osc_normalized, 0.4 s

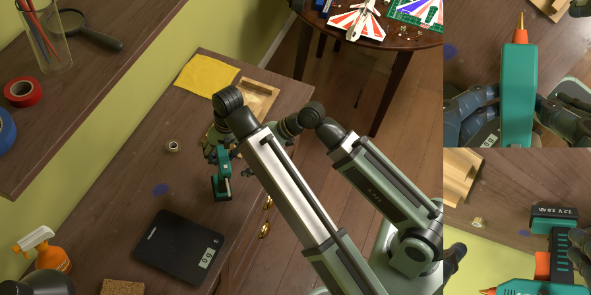R 591 -181 139, 63 30 -72, -59 79 -19, 110, tips 0 -64 146, 12 63 147, -12 64 147. L 626 -111 184, 5 -3 -100, -82 -57 -2, 25, tips 0 22 145, 12 -21 146, -12 -21 146. Camera 292 623 1299, 25 -55 -80, -90 -44 2

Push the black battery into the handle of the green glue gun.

[-0.124, -0.277, 0.066, 0.000, 0.000, 0.000, -0.76, 0.000, 0.000, 0.000, 0.000, 0.000, 0.000, 0.000, 0.000, 0.000, -0.017, -0.028, -0.167, 0.016, 0.047, 0.001, 0.84, 0.000, 0.000, 0.000, 0.000, 0.000, 0.000, 0.000, 0.000, 0.000]
